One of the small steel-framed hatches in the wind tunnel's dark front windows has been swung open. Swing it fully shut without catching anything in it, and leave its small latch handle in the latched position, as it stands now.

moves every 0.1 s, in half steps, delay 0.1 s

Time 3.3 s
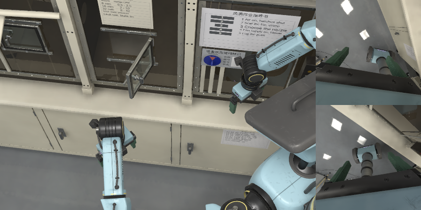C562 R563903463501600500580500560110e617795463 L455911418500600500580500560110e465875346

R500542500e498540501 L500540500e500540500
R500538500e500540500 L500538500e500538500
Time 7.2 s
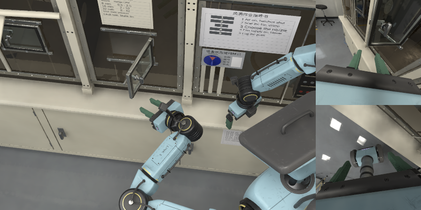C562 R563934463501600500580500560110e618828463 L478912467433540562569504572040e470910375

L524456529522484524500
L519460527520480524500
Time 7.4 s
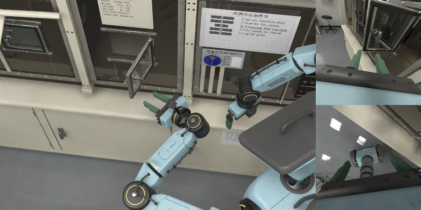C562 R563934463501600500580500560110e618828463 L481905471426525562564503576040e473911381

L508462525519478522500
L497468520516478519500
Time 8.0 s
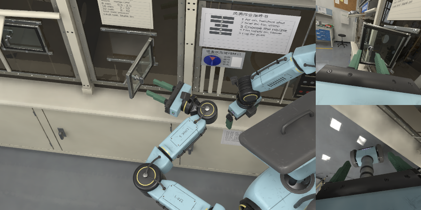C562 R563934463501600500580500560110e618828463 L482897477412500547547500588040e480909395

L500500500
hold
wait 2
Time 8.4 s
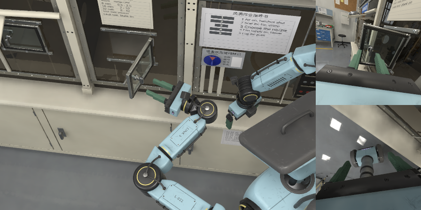C562 R563934463501600500580500560110e618828463 L482896477412500548548500588040e481909395

L472506528
L447512551500500500486e505498507
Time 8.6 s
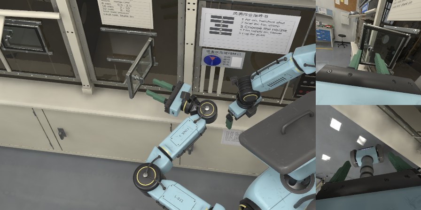C562 R563934463501600500580500560110e618828463 L482896477412500548548500588040e481909395

L448510544e501494504
L468502523
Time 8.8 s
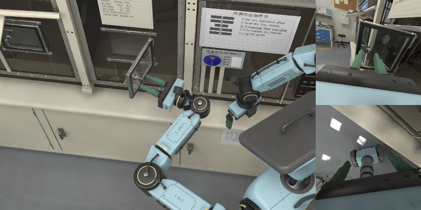C562 R563934463501600500580500560110e618828463 L475898484412500547547500588026e481909396

R502500499 L486500508
L494500502
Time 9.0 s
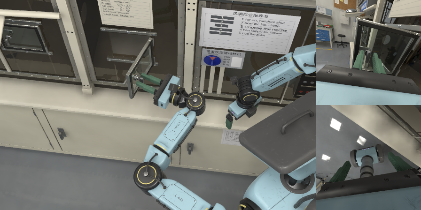C562 R563934463501600500580500560110e618828463 L472898486412500547547500588026e481908396

hold
L500500500500500500474
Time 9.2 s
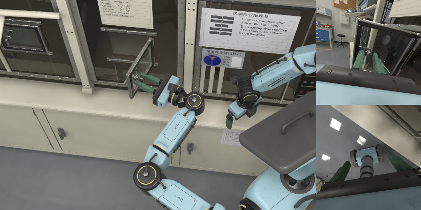C562 R563934463501600500580500560110e618828463 L472898486412500548548500588026e481908396

hold
hold
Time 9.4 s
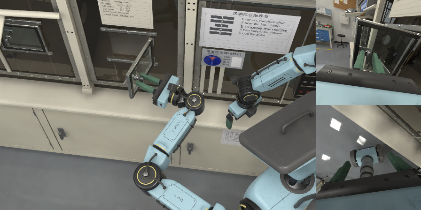C562 R563934463501600500580500560110e618828463 L472898486412500548548500588024e481908396

hold
hold
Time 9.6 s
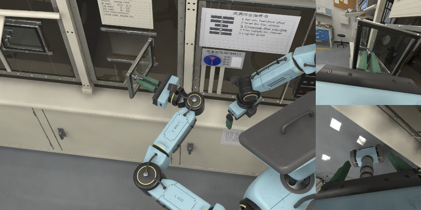C562 R563934463501600500580500560110e618828463 L471898486412500547547500588010e481908396

hold
L501502502538500481500
L501502502575500460500e513542501
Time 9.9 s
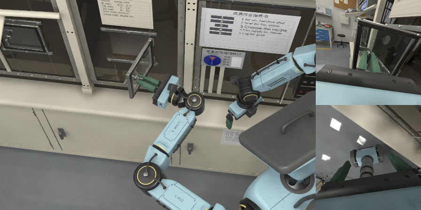C562 R563934463501600500580500560110e618828463 L472898486412500547547496588010e481909396

L501502502589500453500
L501502502591500452500e520550503
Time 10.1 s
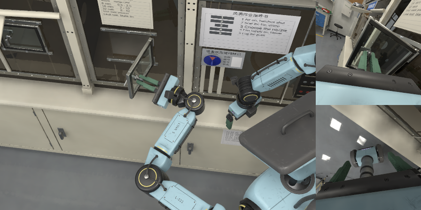C562 R563934463501600500580500560110e618828463 L471898486412500547543460581010e482913396

L501500504593502453500
L500500504586504456500e522544500
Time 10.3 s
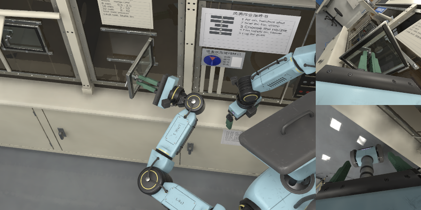C562 R563934463501600500580500560110e618828463 L471898486412500547533428561010e485919396

L487500511553516471500
L473500519519532488500
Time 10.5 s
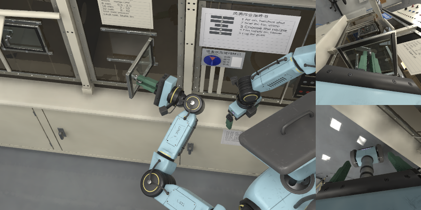C562 R563934463501600500580500560110e618828463 L471898486412500548523412542010e487924396

L467500526504538499500
L470500527500538500500
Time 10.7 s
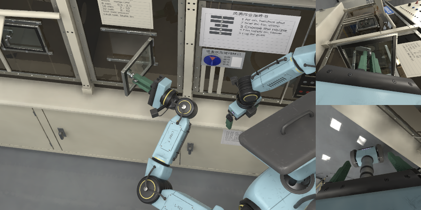C562 R563934463501600500580500560110e618828463 L468898487418500558522408532010e484925392

L471500531500538500500e466482455
L474500532500538500500
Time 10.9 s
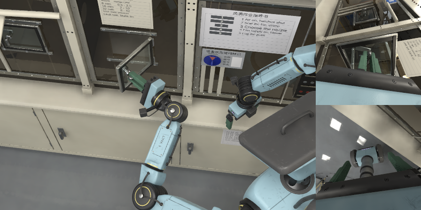C562 R563934463501600500580500560110e618828463 L463898491430500572528408527010e480925386

L477500535500538500500
L480500536500538500500
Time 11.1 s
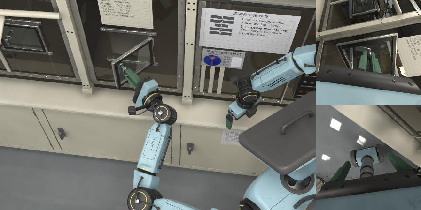C562 R563934463501600500580500560110e618828463 L460898494442500581532408523010e476922381

L482500537500538500500
L485500538500538500500
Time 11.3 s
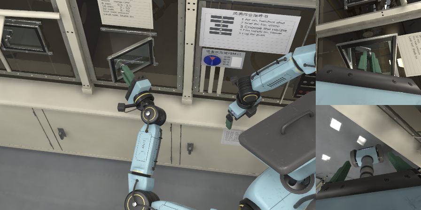C562 R563934463501600500580500560110e618828463 L458898497451500587534408519010e474920378

L487500539500538500500
L491500538500536500500
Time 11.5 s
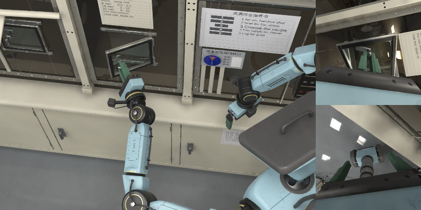C562 R563934463501600500580500560110e618828463 L455898503468500595537408512010e472917377

L497500536500532500500
L498500533500530500500
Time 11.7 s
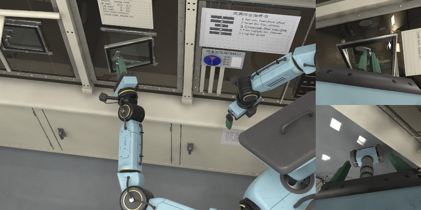C562 R563934463501600500580500560110e618828463 L454898507482500598538408507010e471910378

L500502534500528500500
L500500534500528500500
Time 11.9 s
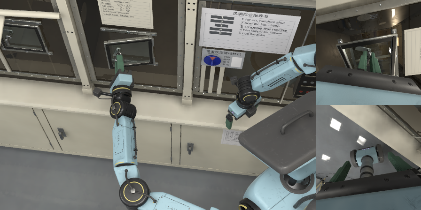C562 R563934463501600500580500560110e618828463 L453898510493500600538408503010e470900380

L500500532501526502500
L502500527501520502500
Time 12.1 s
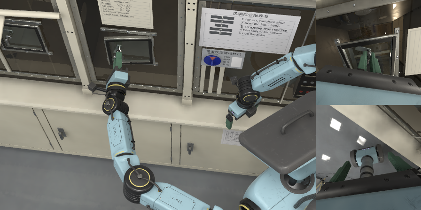C562 R563934463501600500580500560110e618828463 L453898513504500600538408499010e472890385

L503498520501514502500
L502498516501508502500
